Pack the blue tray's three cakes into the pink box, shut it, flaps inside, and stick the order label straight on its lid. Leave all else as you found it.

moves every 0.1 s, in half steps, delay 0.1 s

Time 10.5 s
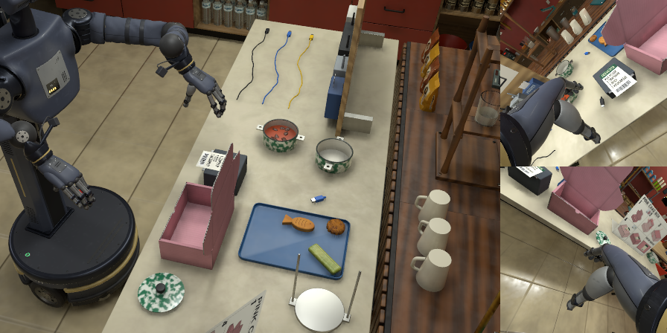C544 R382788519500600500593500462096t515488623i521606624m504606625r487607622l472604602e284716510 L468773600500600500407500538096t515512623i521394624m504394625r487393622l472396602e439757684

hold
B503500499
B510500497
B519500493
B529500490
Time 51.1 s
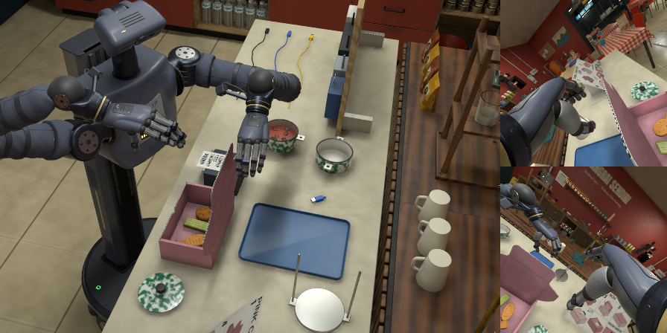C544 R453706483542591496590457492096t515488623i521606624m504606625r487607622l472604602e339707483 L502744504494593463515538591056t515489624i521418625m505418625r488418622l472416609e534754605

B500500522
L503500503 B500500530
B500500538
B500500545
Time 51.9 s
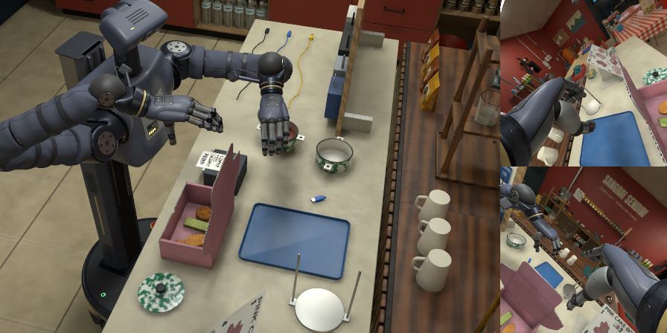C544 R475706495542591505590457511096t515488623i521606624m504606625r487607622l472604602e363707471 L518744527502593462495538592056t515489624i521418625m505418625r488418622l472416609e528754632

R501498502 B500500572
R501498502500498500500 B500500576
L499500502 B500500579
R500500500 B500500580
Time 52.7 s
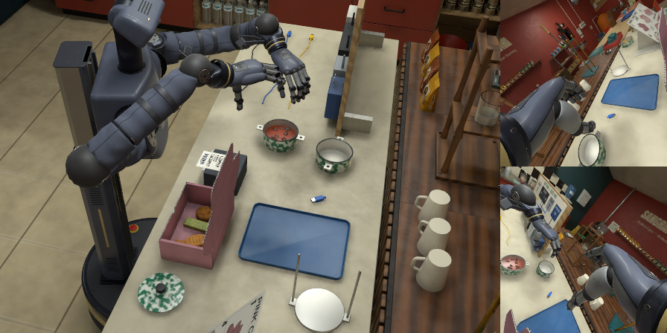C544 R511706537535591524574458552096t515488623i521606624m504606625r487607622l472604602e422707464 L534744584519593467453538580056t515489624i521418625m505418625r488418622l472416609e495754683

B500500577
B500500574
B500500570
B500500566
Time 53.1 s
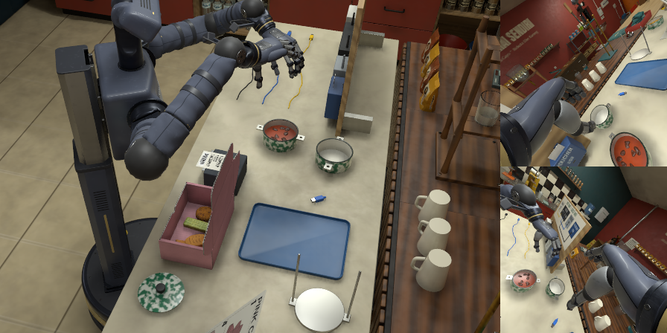C544 R520706563528591532560458568096t515488623i521606624m504606625r487607622l472604602e451707471 L532744615526593473436538566056t515489624i521418625m505418625r488418622l472416609e470754701

B500500560
B500500554
R499500498 B500500547
B500500541
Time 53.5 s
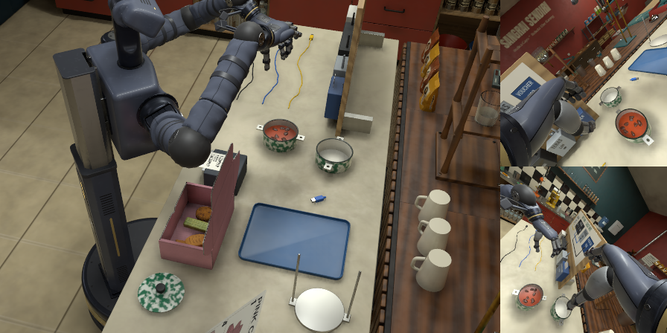C544 R523706585522591536546458578096t515488623i521606624m504606625r487607622l472604602e473707482 L525744638531593478424538553056t515489624i521418625m505418625r488418622l472416609e448754711

L501498498 B500500533
B500500525
R501500498500502500500 L501500498 B500500517
R501500496 L501500496 B500500509
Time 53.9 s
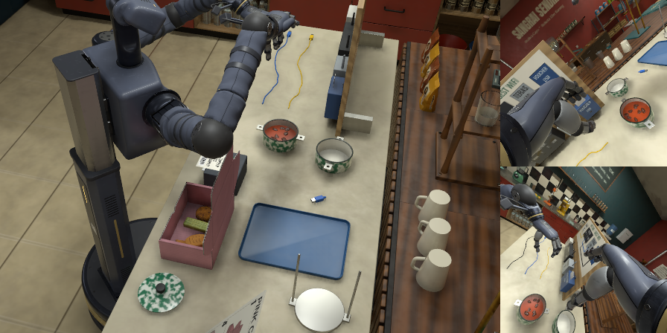C544 R523706597518591538538458582096t515488623i521606624m504606625r487607622l472604602e484707489 L519744650533593482419538545056t515489624i521418625m505418625r488418622l472416609e435754714

B498500502
B491500499
B480500499
B470500500
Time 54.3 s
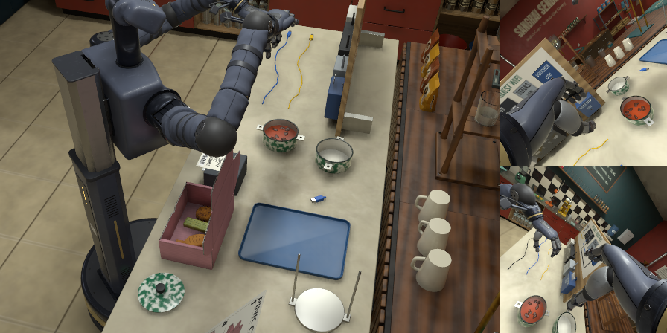C544 R523707598517591539537458583096t515488623i521606624m504606625r487607622l472604602e484707489 L518744651533593482418538544056t515489624i521418625m505418625r488418622l472416609e432754714

B461500500
B453500499
B447500499
B441500499
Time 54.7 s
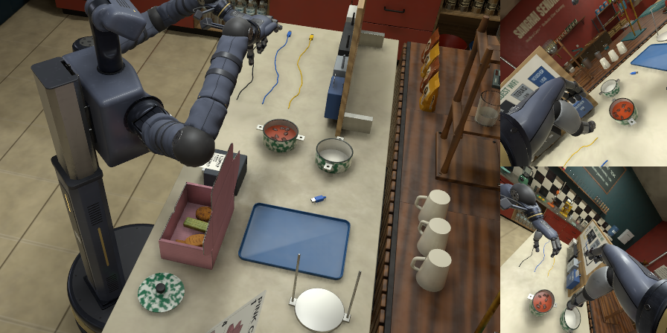C544 R508706588517591539537458583096t515488623i521606624m504606625r487607622l472604602e470707480 L504744641533593482418538544056t515489624i521418625m505418625r488418622l472416609e419754704

B437500499
B434500499
B433500499
B434500499
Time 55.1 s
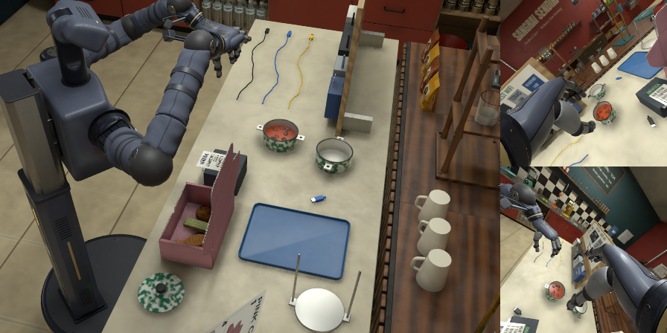C544 R486706571518591539538458582096t515488623i521606624m504606625r487607622l472604602e448707464 L481744624533593482419538544056t515489624i521418625m505418625r488418622l472416609e397754688

R500500500 B437500499
B441500500
B447500500
B454500500
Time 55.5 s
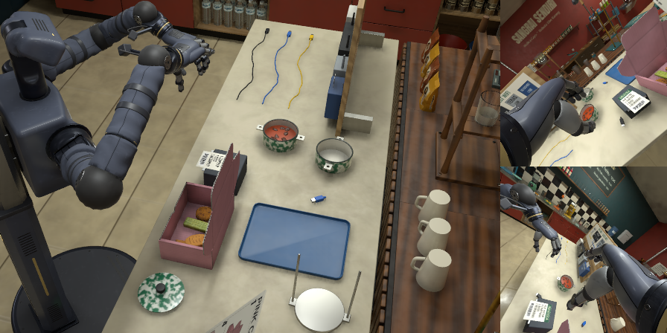C544 R465706556518590539538457582096t515488623i521606624m504606625r487607622l472604602e425707447 L461744610533593482419538544056t515489624i521418625m505418625r488418622l472416609e374754672

B462500499
B471500499
B480500500
B490500500
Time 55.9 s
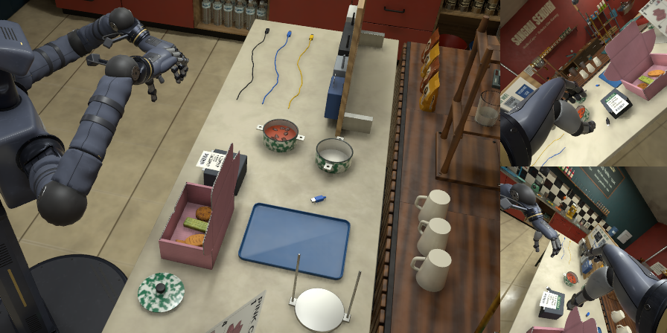C544 R448706544518590539538457582096t515488623i521606624m504606625r487607622l472604602e410707437 L444744597534592482419538544056t515489624i521418625m505418625r488418622l472416609e360754662

B498500496
B501500487
B501500474
L499500496 B500500462
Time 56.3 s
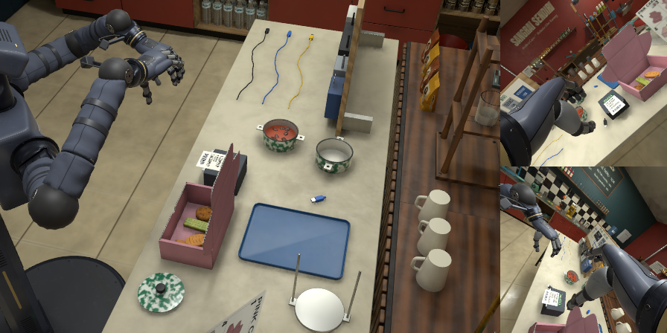C544 R447706542518591538539458582096t515488623i521606624m504606625r487607622l472604602e407707434 L443744595533593481419538545056t515489624i521418625m505418625r488418622l472416609e360754660

R496498493 L498498493 B500500452
B500500443
L501500498 B500500435
R502500501 B500500430
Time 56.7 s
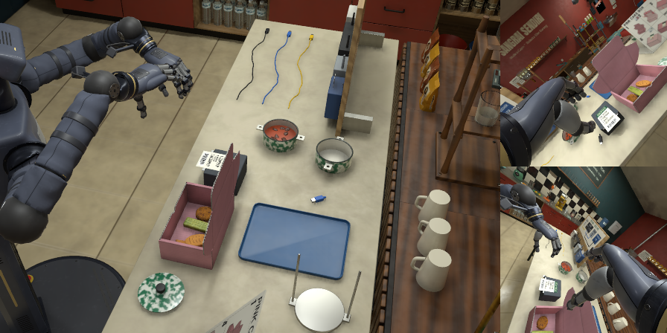C544 R446706525524591535550458575096t515488623i521606624m504606625r487607622l472604602e392707425 L450744578530593477427538556056t515489624i521418625m505418625r488418622l472416609e378754654

B500500426
B500500425
B500500425
R498500499 L500500500 B500500427
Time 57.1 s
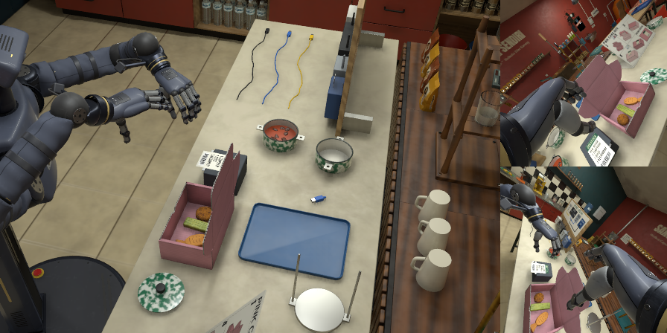C544 R441706499531591529566458562096t515488623i521606624m504606625r487607622l472604602e365707414 L457744550524593471441538571056t515489624i521418625m505418625r488418622l472416609e403754641

B500500432
B500500438
B500500446
R501500502 B500500456
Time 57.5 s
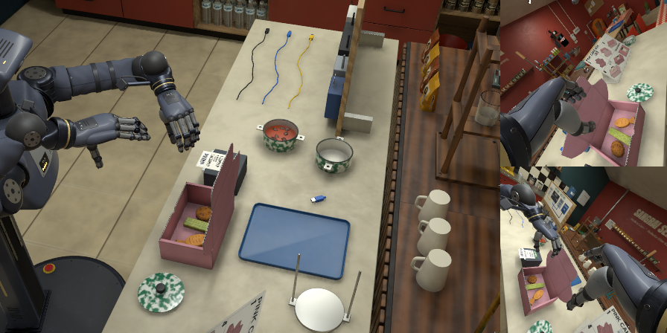C544 R431706476536591522577458547096t515488623i521606624m504606625r487607622l472604602e339708409 L457744523517593466457538582056t515489624i521418625m505418625r488418622l472416609e424754623

B500500467
L501500504 B500500478
R501498504 B500500490
L501500504
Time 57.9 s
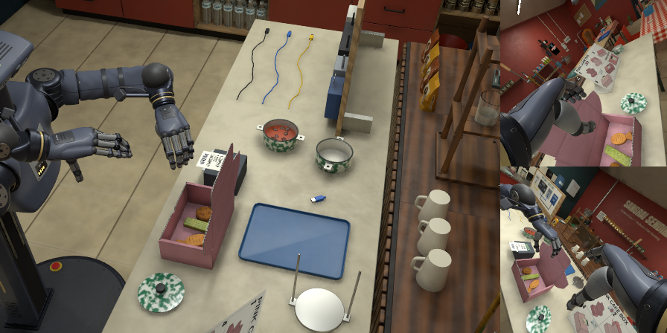C544 R424706466539591518582457538096t515488623i521606624m504606625r487607622l472604602e325708409 L455744509514593465467538586056t515489624i521418625m505418625r488418622l472416609e433754613

hold
hold
hold
hold
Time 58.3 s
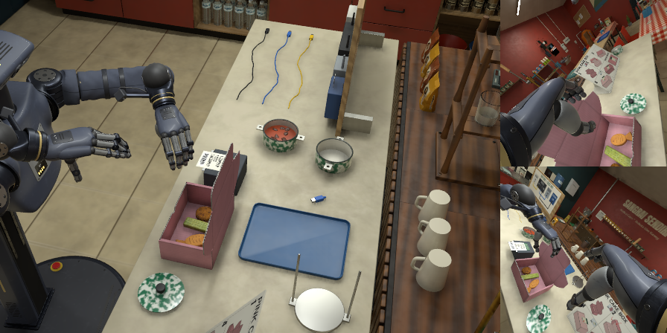C544 R424706466539591518582458538096t515488623i521606624m504606625r487607622l472604602e325707409 L455744509514593465467538586056t515489624i521418625m505418625r488418622l472416609e433754613

R510522494497492495500 L509498505t500506500i500493500m499493500r500493500l501493500
R519546491493484490500 L520496512t500515500i500485500m499485500r500485500l500487497
R530574488490476485500 L529496514t500516500i500484500m500484500r500484500l500487496
R534596489487470478500 L536496518
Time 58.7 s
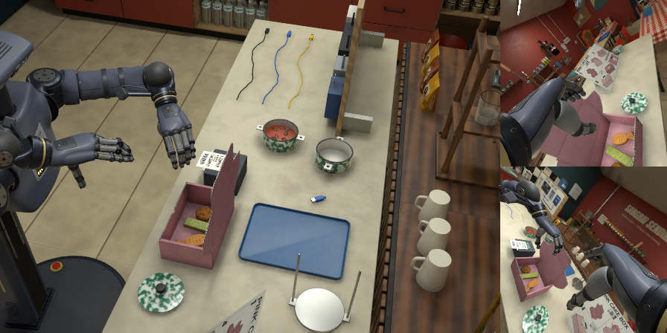C544 R426711465541589518578456544096t515488623i521606624m504606625r487607622l472604602e327712406 L457743511514593465467538586069t515495625i521411626m504411625r488410622l472407608e433754613

R532610496489468474500 L544494523
R529614508491468473500 L549492526
R524614517494472476500 L548492528
R520614524497476481500 L550492529
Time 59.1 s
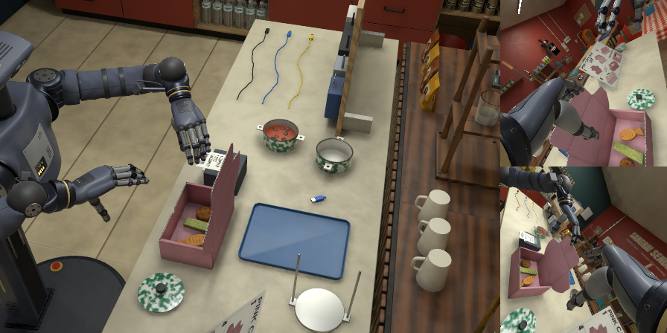C544 R434734464552582522556447564096t515488623i521606624m504606625r487607622l472604602e337739396 L466742515513593465467538586090t515506624i521400625m504401625r488400622l472400605e432754614

R519614528502480494500 L549492526
R517612530502484507500 L549492526
R517610530501486519500e526540509 L546496527
R519608528498490531500e548544513 L544504527
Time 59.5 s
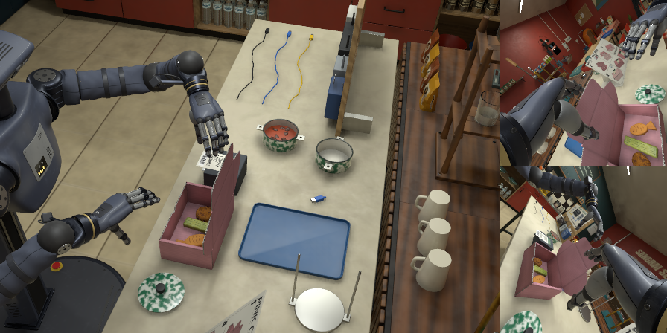C544 R438759471553579530542445572096t515488623i521606624m504606625r487607622l472604602e344765397 L478741521513593465467538586090t515506624i521400625m504401625r488400622l472400605e432753614

R519608520491494541500 L538512521
R518602511485498546500 L529516516
R513580504483502539500 L514516508
R507556498484504529500 L503516503
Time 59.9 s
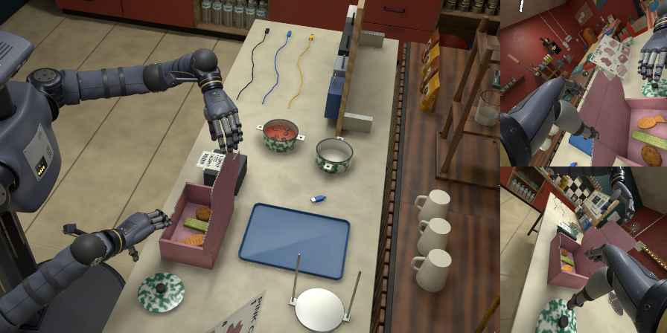C544 R442784475527592527552462577096t515488623i521606624m504606625r487607622l472604602e357775400 L486743526513593465467538587090t515506624i521400625m504401625r488400622l472400605e432754613

R501528496489502516500 L498510501
R501508498
L500500500502500501500
hold
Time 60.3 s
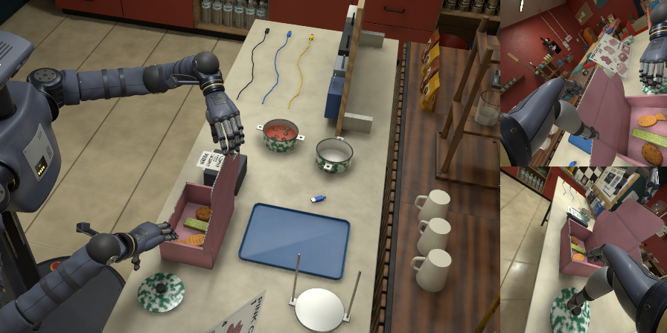C544 R442792474514597520557476579096t515488623i521606624m504606625r487607622l472604602e362778402 L486745526514593465467538586090t515506624i521401625m504401625r488400622l472400605e432755614

hold
R500520506 L496506501
R501538511 L491512502
R501542511 L491514504
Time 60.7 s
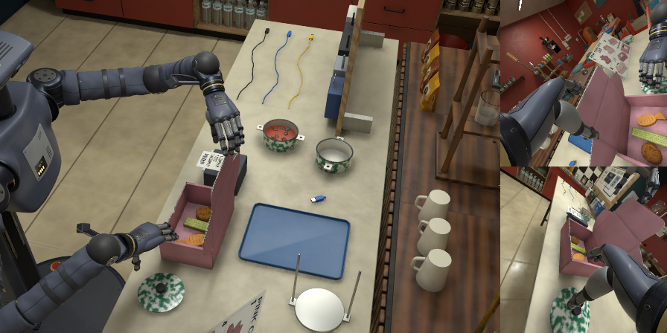C544 R442793475514597520557476579096t515488623i521606624m504606625r487607622l472604602e362778403 L486746526513593465467537587090t515506624i521400625m504401625r488400622l472400605e432755614

R502534507 L489514503
R500530500 L476514506
R497526495 L460514510i500501500
R495524495 L453524512m500501500
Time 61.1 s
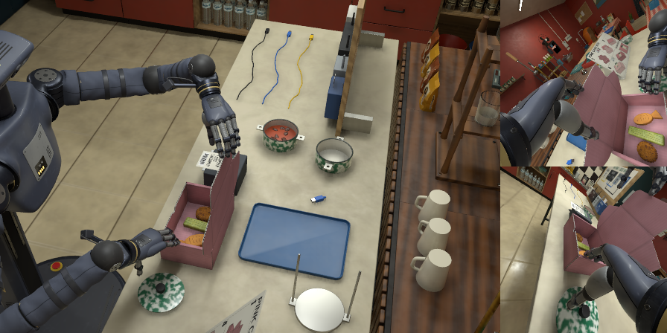C544 R443800476514597520557475578096t515488623i521606624m504607625r487607622l472604602e361781403 L484748527514593465467538587091t515506624i521399625m504400625r488400622l472400605e431758617

Rm500496502 L456534510i500503500m500502500e481520538
Ri500497501m500494502 L462546508i500504501m500503501e479524538
Rm500492503 L467558505i500506502m501504501e482528528
Ri501496502m501492503 L477572502i501509502m501506501e484530520
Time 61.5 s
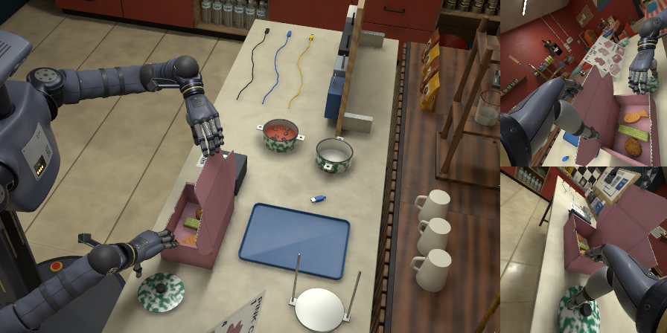C544 R442801476517596522557473578096t515488623i521608623m503611624r487607622l472604602e359781403 L472751530516591462467541585095t515506624i521395623m503397625r488400622l472400605e427762626

Rm502491503 L488584497i500511503m502508501e486530515
Ri501496502m502490503 L502580494i498511502m502508501
Rm501489503 L507568498i498505501
Ri500496502m500488503 L513560499i498501500
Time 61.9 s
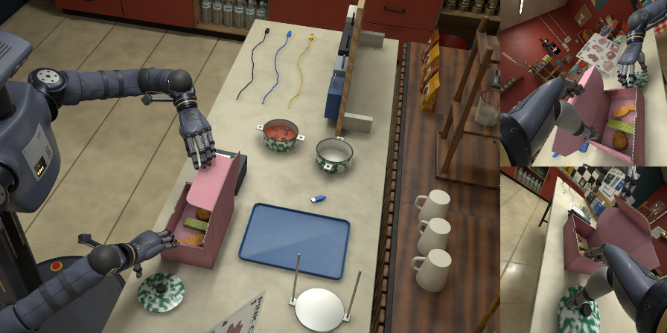C544 R442801476517596522556472578096t515488623i522607624m504611624r487607622l472604602e359781403 L468764531514592464467539586088t515506624i523405626m504401625r488400622l472400605e423770630

L518552497i499496500
Rm501487503 L514534496i500495499m499503501
Rm501487503 L507518498i500496499m499498500
Ri499497501m501487502 Lm499496499r499502500
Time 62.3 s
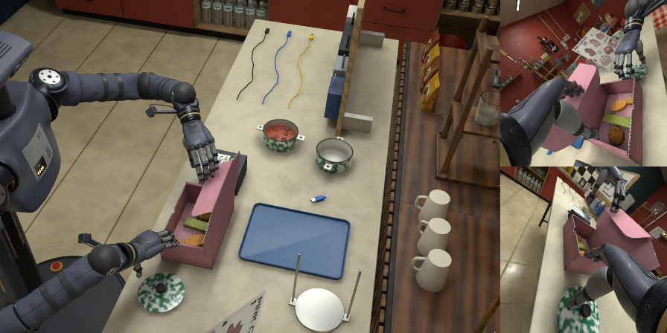C544 R442801476517596522556472578096t515488623i522605624m504609625r487607622l472604602e359781403 L470773531514592464467539586087t515506624i521403626m505405626r488398621l472400605e421774630

Rm500486502 Lr499503501
L502504499t500503500i500496500m500495500r499500501l500498499
L498482499t500506499i500493499m500493500r499499501l500495497
Ri500498501m501486503 L493458502m500494500r499498501
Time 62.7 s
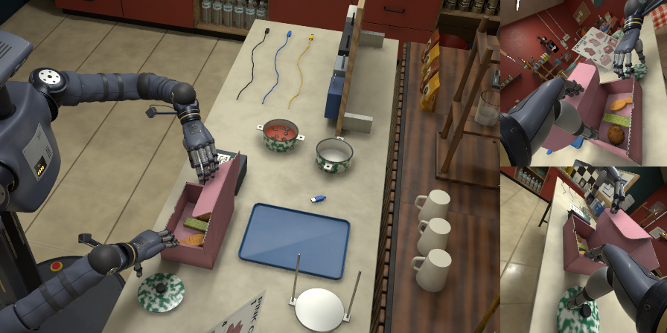C544 R442801476517596522556472578096t515488623i521605625m504608625r487607622l472604602e359781403 L469774531514592465467538586092t515507624i521399625m504400625r488397621l472400605e421774630

Rm501486503 L497434510r500497501
Ri500499500m501485502 L510424524m500498500r500497500
L548450544505500504500
Rm501484502 L588486566507500504500l500501501
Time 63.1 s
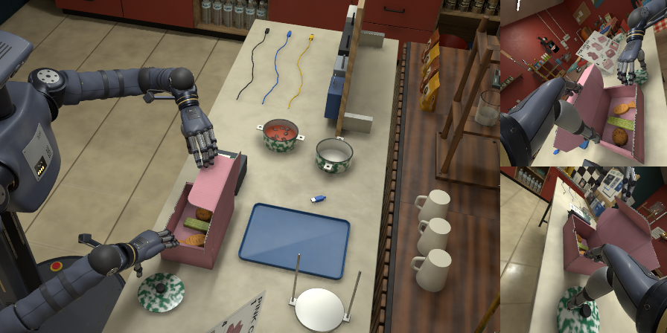C544 R442801476517596522556472578096t515488623i521605624m504609625r487607622l472604602e359781403 L468763533514593465467538587096t515512623i521394624m504394625r487394622l472395602e423767630

Rm501483503 L604514573507500504500
L603532570508500502500l500500501
L590554564510500503500
Rm501483503 L577574561510498503500
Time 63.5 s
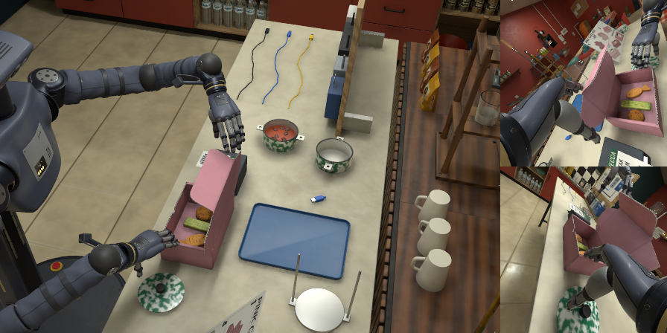C544 R442801476517596522556472578096t515488623i521605624m504608625r487607622l472604602e359781403 L489762549511595470466532589096t515512623i521394624m504393625r487393622l472396603e425764628

Rm501482502 L553588556508498502500e495518503
L528588547508500502500e488520513
L505566526e487520515
Rm500482502 L491536504e488520513
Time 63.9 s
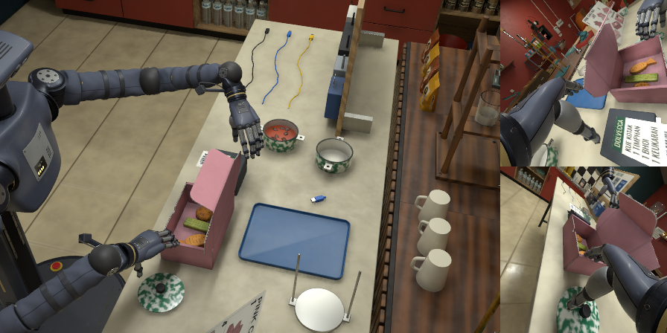C544 R443801476518596522556472578096t515488623i521605624m504608625r487607622l472604602e359781403 L501779562508597476465526590096t515512623i521394624m504393625r487393622l472397603e425767628

L481516495502498499500
Ri499498500m500481502 L472506494
Ri499496501 L463502500
Ri500495501 L454502500i501500500
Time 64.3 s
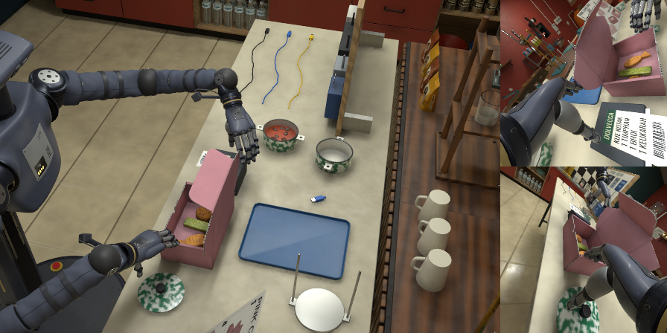C544 R443801476517596522556472578096t515488623i521605624m504607625r487607622l472604602e359781403 L496784562509597478465524590096t515512623i520394624m504393625r487393622l472397603e422771631

Ri500495502m501481503 L450502492
Ri500494502 L452504485
Ri500494502 L455508477
Ri500493501 L459512470
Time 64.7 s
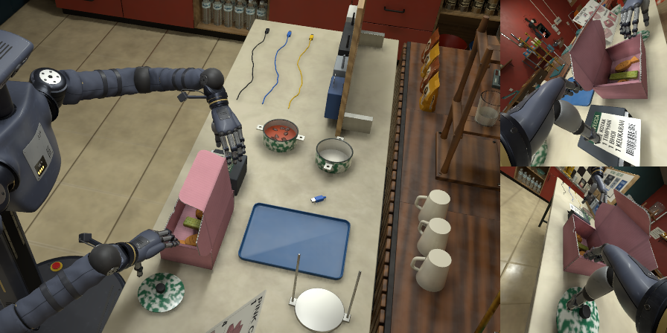C544 R443801476518596522556472578096t515488623i521602625m503606625r487607622l472604602e359781403 L487784562510597477464525590096t515512623i520395624m504393625r487393622l472397603e416773638

Rm501483502 L467514464i502498499
Ri500494501 L474514458
Ri500494502m501484502 L480514453
Ri500493502 L487512457
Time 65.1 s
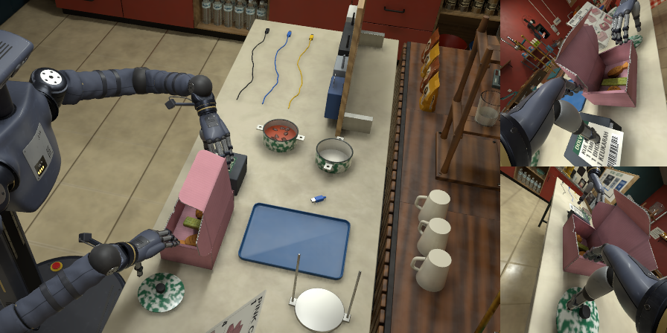C544 R443801476518596522556471578096t515488623i521600625m504605626r487607622l472604602e359781403 L478787555509597477464525590096t515512623i520397625m504393625r487393622l472397603e415775639

Ri500492502m502485502 L495508472i503494498
Li502493498
R497522497m502486502 Li502492497
hold
